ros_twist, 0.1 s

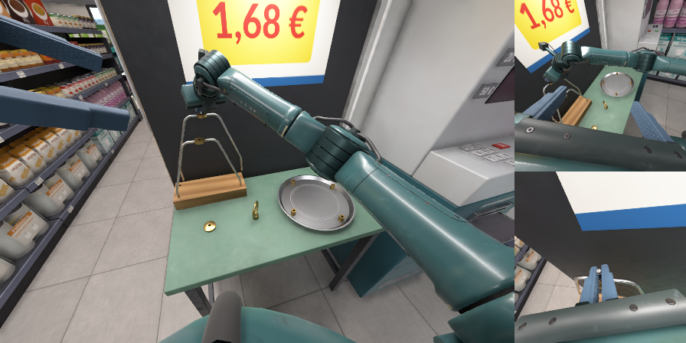R 696 88 350, 74 33 -58, 40 -91 0, 7. L 343 129 486, 57 -69 -45, -82 -46 -34, 110. Base. Camera 116 -12 527, 78 -11 -61, -14 -99 0

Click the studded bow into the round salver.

right_twist: {linear: {x: 0.012, y: -0.213, z: 0.082}, angular: {x: -0.01, y: 0.00, z: 0.10}}
right_gripper: {position: 0.000}
left_twist: {linear: {x: 0.000, y: 0.000, z: 0.000}, angular: {x: 0.00, y: 0.00, z: 0.00}}
left_gripper: {position: 0.110}
cmd_vel: {linear: {x: 0.000, y: 0.000}, angular: {z: 0.00}}
